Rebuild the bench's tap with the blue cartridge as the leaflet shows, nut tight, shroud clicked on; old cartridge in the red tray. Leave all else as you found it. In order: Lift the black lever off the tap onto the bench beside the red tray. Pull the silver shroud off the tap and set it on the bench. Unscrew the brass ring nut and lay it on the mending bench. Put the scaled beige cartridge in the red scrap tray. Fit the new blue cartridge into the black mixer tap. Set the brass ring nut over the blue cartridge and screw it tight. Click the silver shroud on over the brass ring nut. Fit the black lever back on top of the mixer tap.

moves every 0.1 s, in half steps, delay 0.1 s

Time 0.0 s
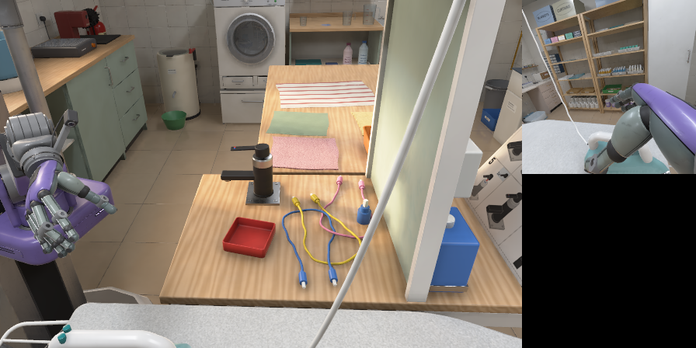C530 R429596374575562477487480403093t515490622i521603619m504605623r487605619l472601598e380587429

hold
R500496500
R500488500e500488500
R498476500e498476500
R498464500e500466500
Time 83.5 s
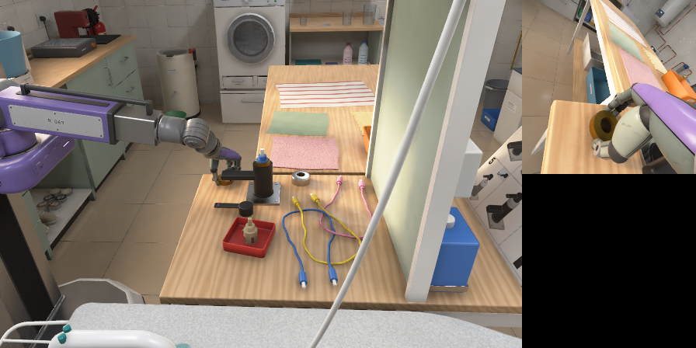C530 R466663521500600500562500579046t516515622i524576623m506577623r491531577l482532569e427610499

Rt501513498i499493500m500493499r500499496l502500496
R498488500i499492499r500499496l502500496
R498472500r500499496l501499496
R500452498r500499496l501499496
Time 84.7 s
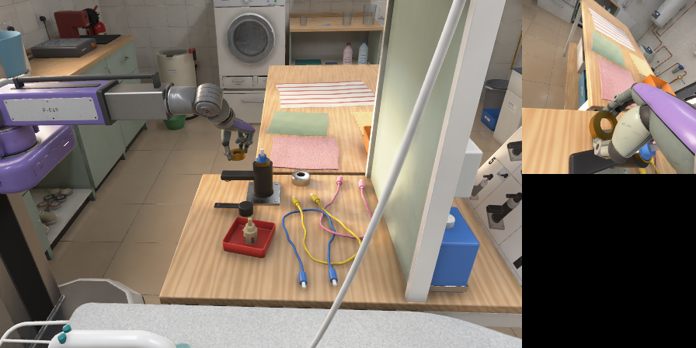C530 R479635513499600500561500579045t515516622i524575623m507576623r492528566l483531557e439588493

R561426459
R559430461
R550436465
R539458474
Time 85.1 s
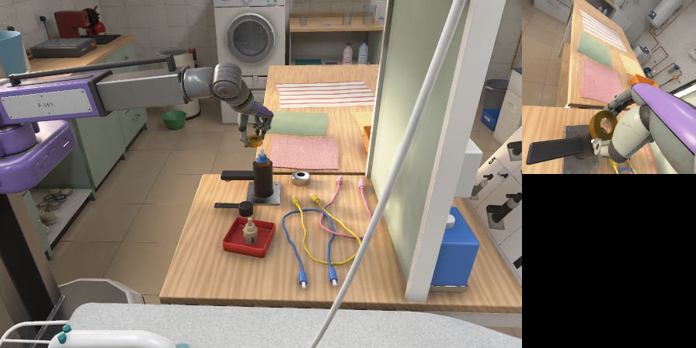C530 R492621504499600500561500579045t515515622i524575623m507576623r492528565l483531557e452575485

R525486482
R512514490
R503534494
R498532498
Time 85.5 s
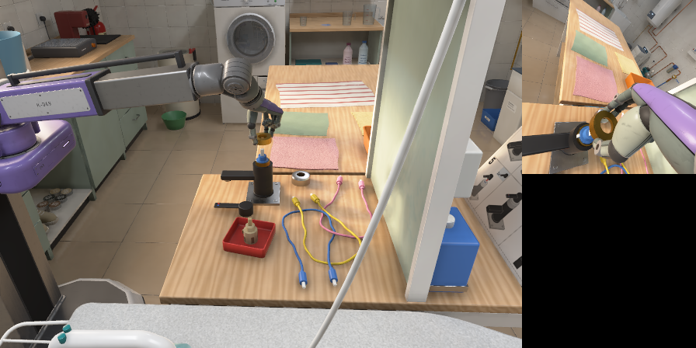C530 R497620501499600500561500579045t515515622i524575623m507576623r492528565l483531557e459572481

R496514499
R496502499
hold
hold
R498496500500496500500
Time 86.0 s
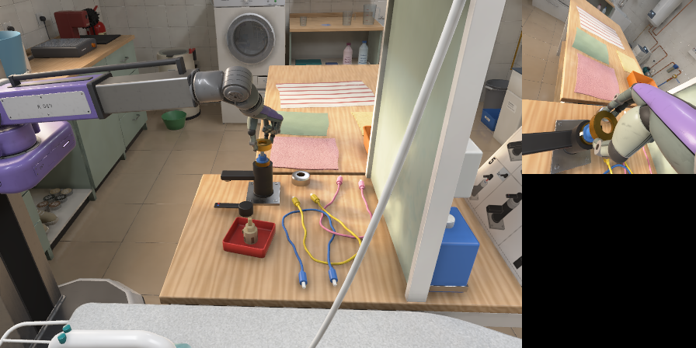C530 R497623501499600500561500579045t515515622i524575623m507576623r492528565l483531557e459576481

R498496500500494500500
R498498500500490500500
R496498499500486500500
R496498497500484500500
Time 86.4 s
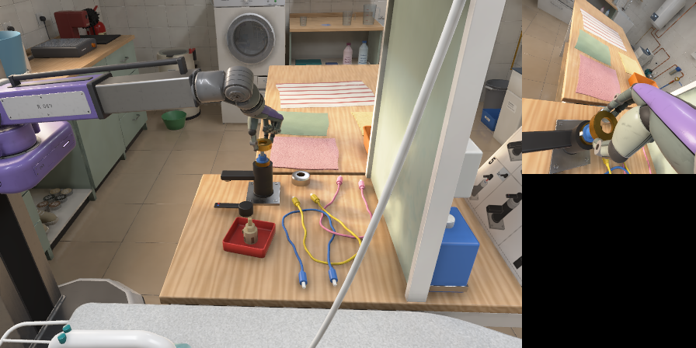C530 R497623501499600500558500581045t515515622i524575623m507576623r492528565l483531557e460576481

R496498497500484500500
R498500500500486500500
R498502500500486500500
R498514500500490500500
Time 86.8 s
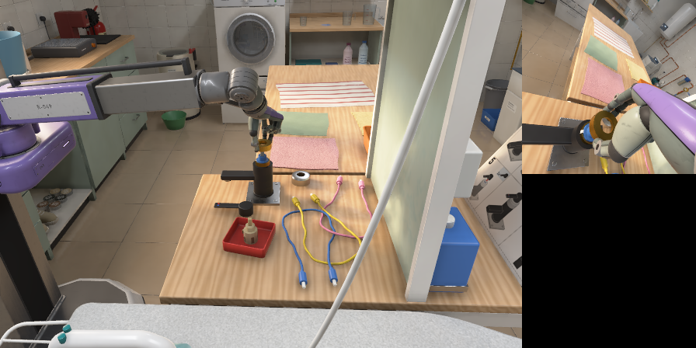C530 R497624501499600500548501587045t515515622i524575623m507576623r492528565l483531557e463576480

R496526499500494500500
R496536499t502513498r500501498
R498538500
R498530498
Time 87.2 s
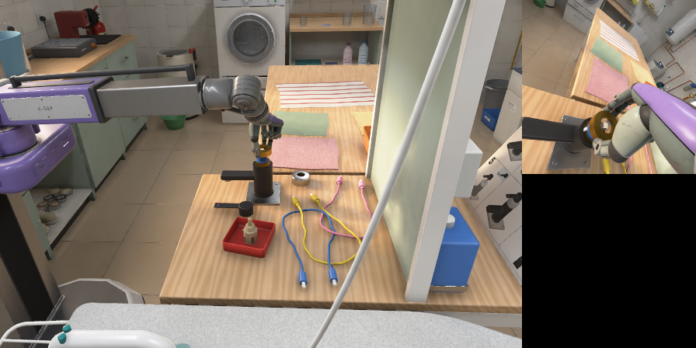C530 R497629501499600500544501590045t516515622i524575623m507576623r492528565l483531557e464581479

R498518498
R496510499
R496504499
R498500500
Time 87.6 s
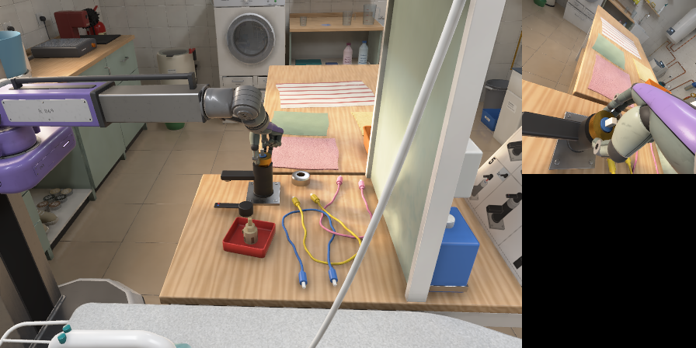C530 R497635501499600500544501590045t517515622i524575623m507576623r492529564l483531557e464585479

hold
hold
R498500500500526500500t501517497i499492499m499493498
R500500498500554500500t501518496i499491499m499492498
R500500498500584498500
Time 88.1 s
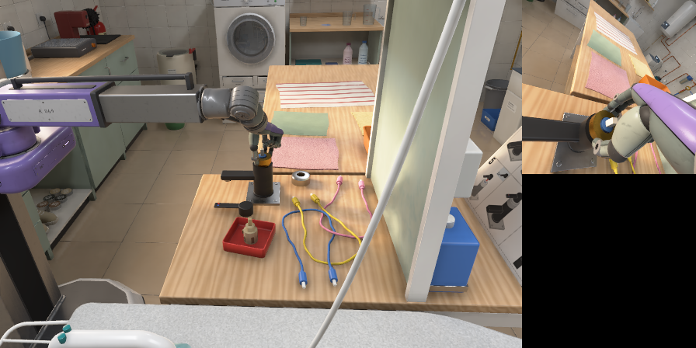C530 R497635501499600500555501584045t516515622i524575623m506576623r492529564l483531557e462586480

R500500498498604498500t501518496
R498500498498614500500
R500500498498616500500
R500500498498616498500
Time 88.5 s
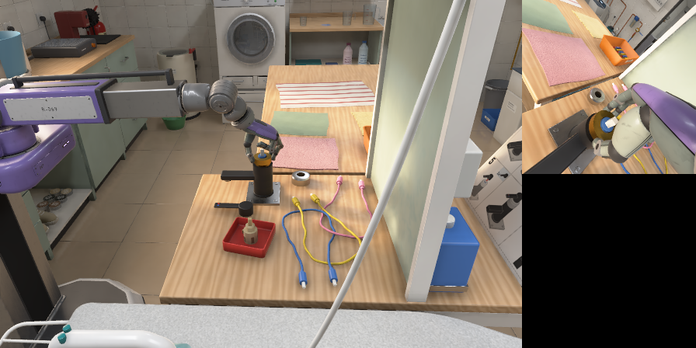C530 R497635500498600501597502525044t516516622i524575623m506575623r492529564l483531557e448586490

R500498498498616498500
R500498498496614497500
R500498498496616499500
R499498496496616499500
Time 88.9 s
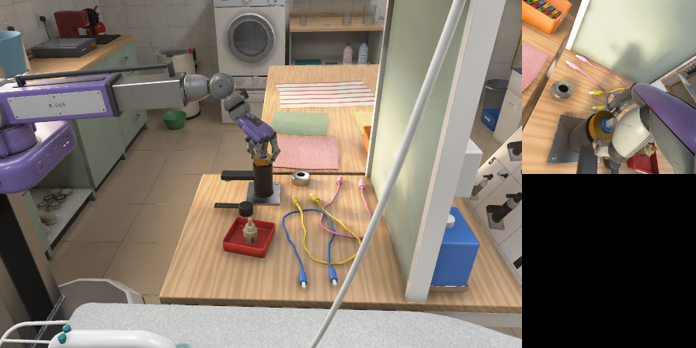C530 R497635500500600501584501445044t515515622i524574623m506575623r492529564l483531557e446586509

R499498496498614500500
R499498496498616502500
R499498496498612502500
R499498496498598502500
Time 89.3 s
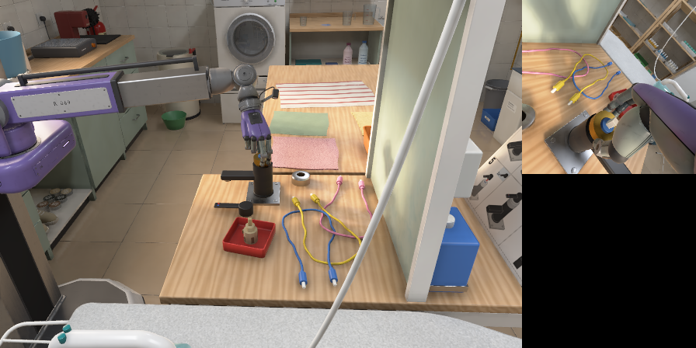C530 R497635500501600501517501401044t515515622i524574623m506575623r492529564l483531557e460586523

R498498498498574502500t502513498i499494499m501495499
R499498496500544502500t501504500i500498500m500498500r500500499
R499498496500514502500t501500500i500501500m500500499r500499500
R498498498500478502500t501499500m500501500r499500500
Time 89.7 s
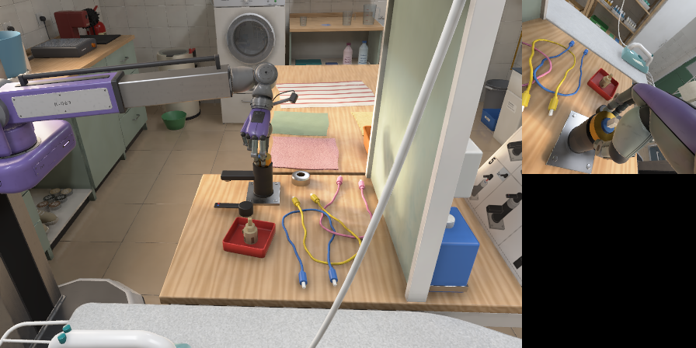C530 R497635500501600500472500404046t513514622i524575623m506576623r492529564l483531557e475586525

R500498498500448502500i500501500m500501500r500500499
R498498500502418500500t501499500i500501500m500501500r500501500
R498498500502396500500t500497500i500503500m500503500
R496496499500386500500t499496500i500504500m500504500
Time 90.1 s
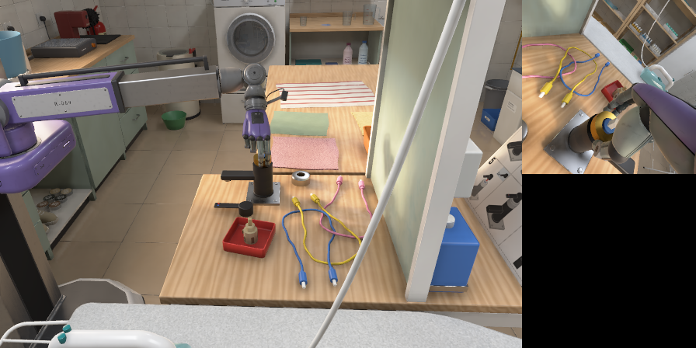C530 R497635500500600500516501401049t515513622i524576623m506578623r492529565l483531557e467586525

R496498499500384498500r500500499
R496498501500386498500t500500499i500504500m500502500r500500503l500500502
R496496499500384498500t500503500r499499506l499501505
R496496499502384498500r499502510l500499508
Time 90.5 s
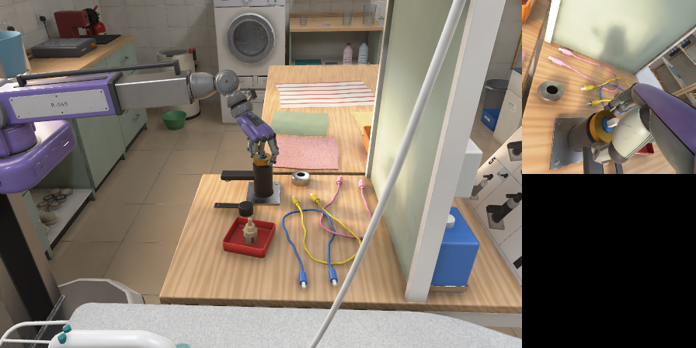C530 R497635500498600499584501445056t515510622i524581623m506581623r493529566l483531558e449586514

R496496497502386498500m501501500r499502508l500500509
R498496498502386498500r500502506l500501508
R498498498504386499500t501502500m500498500r500501504l499502506
R498498498504384499500t501505500i500496500m500495500
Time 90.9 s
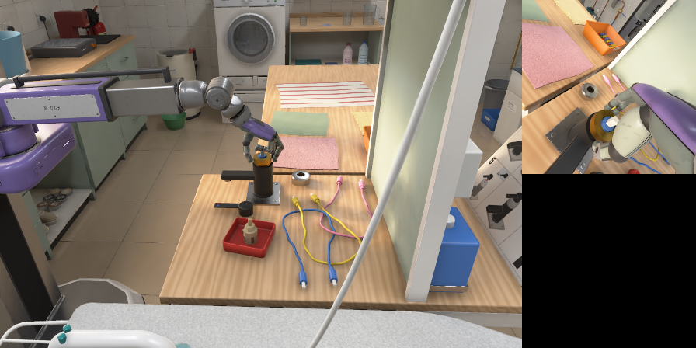C530 R497635500499600498597502524054t515512622i524582623m507582623r492531577l482531568e445586496

R498496498504386499500l500501502
R500496498504402501500t500504500m500495500
R500496498504426501500t500498500i499496500m500501500
R498498498504458501500t500503499i499498500m500498499r500500499
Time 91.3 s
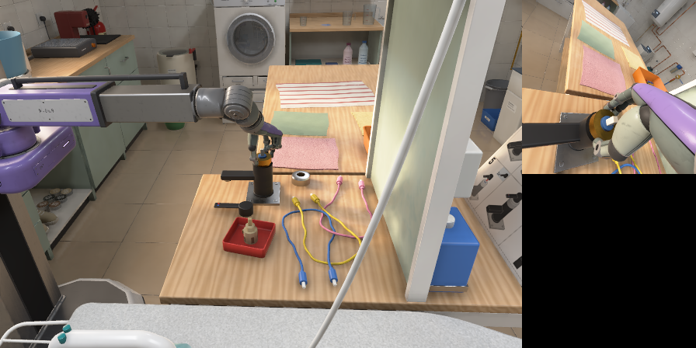C530 R497635500500600499555501584048t516516622i524579623m506577623r492531578l482532570e458586481

R496498499502484500500t500511498i499496500m500495499r500499496l501499497
Rt501516496i499492499m500491498
Rt501515497r500499496l502499496
Rt501515497i500490499m500490498r500499496l502500496
R498496500500514500500r500499496l502500496
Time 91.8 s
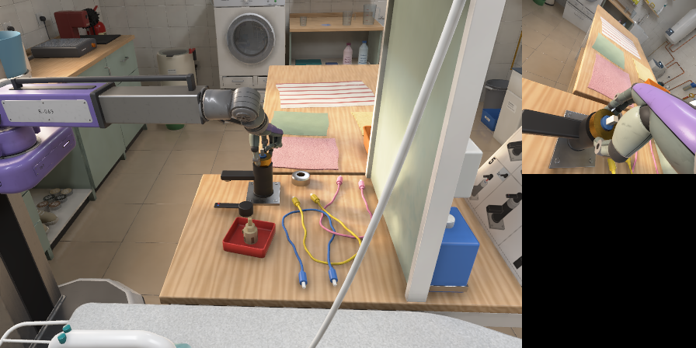C530 R497635500500600500544500590045t515517622i523578623m506577623r492530575l483531567e463586479

R498496500500538500500r500499496l501499496
R496498499500568500500t502516497r500499496l500499496
R496498499500594500500
R496498499500608500500t503516497r500499496l500500497
